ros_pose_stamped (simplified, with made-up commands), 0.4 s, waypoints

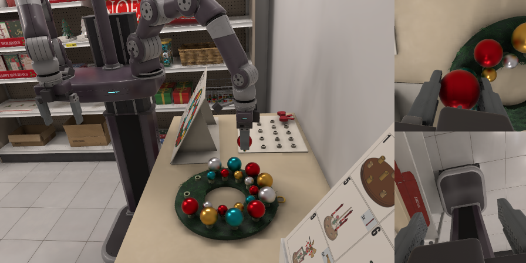R 349 -28 261, 0 0 -100, 0 -100 0, 94. L 301 548 134, 0 0 -100, 100 -9 0, 48. Base. Camera 1136 501 616, -88 -12 -46, -9 99 -8
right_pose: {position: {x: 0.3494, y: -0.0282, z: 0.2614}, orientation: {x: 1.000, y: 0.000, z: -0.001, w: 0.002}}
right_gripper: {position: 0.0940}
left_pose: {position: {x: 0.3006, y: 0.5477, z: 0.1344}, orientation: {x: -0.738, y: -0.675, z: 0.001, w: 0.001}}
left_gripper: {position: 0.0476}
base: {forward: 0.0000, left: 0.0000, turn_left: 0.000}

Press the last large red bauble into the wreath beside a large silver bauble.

right_pose: {position: {x: 0.3493, y: -0.0282, z: 0.2615}, orientation: {x: 1.000, y: 0.000, z: 0.000, w: 0.000}}
left_pose: {position: {x: 0.3478, y: 0.3904, z: 0.1132}, orientation: {x: -0.775, y: -0.633, z: 0.003, w: 0.001}}
left_gripper: {position: 0.0381}
